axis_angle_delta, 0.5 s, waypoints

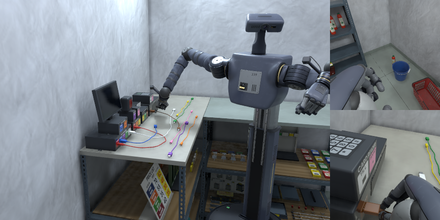R 134 -703 36, 21 -44 -87, -90 -43 0, 0, tips 11 39 123, 16 54 126, 6 44 66, -9 40 59, -21 40 53. L 397 362 310, 17 -48 -86, -94 -34 0, 15, tips 17 -26 106, 17 -68 108, 7 -44 74, -10 -40 66, -21 -39 60. Base. Camera 1485 765 636, -67 -68 -29, -71 70 0

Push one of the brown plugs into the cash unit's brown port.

right position: 0.9 -0.7 0.1; rotation: -0.62 -0.60 0.50 0.9; thumb: 0.7 2.1 -0.9; index: 0.5 -2.8 -1.3; middle: 0.0 0.1 -0.4; ring: 0.0 0.1 -0.2; little: 0.0 0.1 -0.2
left position: 0.2 -0.2 0.0; rotation: 0.63 0.78 0.03 0.2; thumb: 0.0 0.0 0.0; index: 0.0 0.0 0.0; middle: 0.0 0.0 0.0; ring: 0.0 0.0 0.0; little: 0.0 0.0 0.0
base: 0.0 0.0 0.0
